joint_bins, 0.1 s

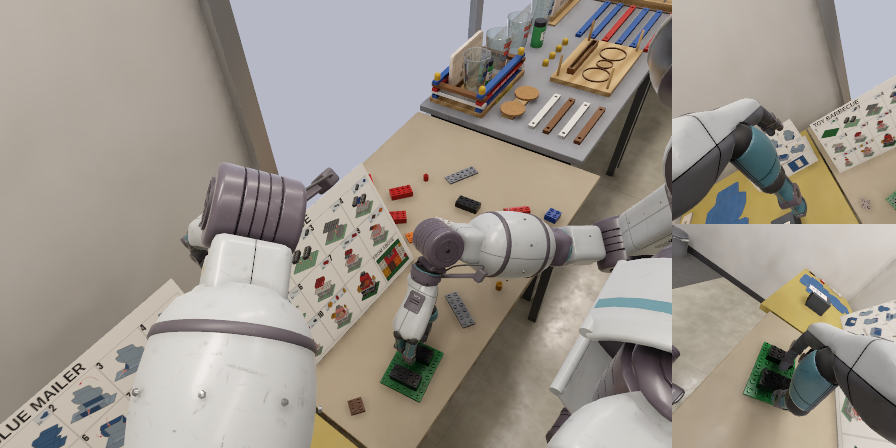R joints 27 21 -42 118 51 -82 -38, 412 75 45, 0 3 -100, -3 100 3, 21, tips 22 29 153, 29 87 155, 9 54 85. L joints 105 80 -66 134 78 -86 53, 520 328 507, 1 0 -100, -100 0 -1, 119, tips 22 14 152, 30 -130 154, 6 -130 154. Torso joints 535. Base. Camera 110 517 1052, 50 -46 -74, -76 -64 -12

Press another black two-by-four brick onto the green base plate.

129 128 128 129 129 126 129 34 128 128 129 128 130 128 128 128 128 128 128 128 128 128 128 128 255 128 128 128 128 128 128 128 128 128 128 128 128 128
